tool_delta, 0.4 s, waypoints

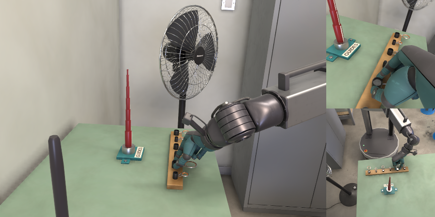R 50 374 648, -51 86 2, 4 1 100, 0, tips 15 33 122, 16 63 122, 7 32 76, -8 29 69, -17 30 59. Camera 404, 1 32 95, 100 -3 0

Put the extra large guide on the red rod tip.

R521501468500500500501t502514495i502486497m500499496r500499496l501501498
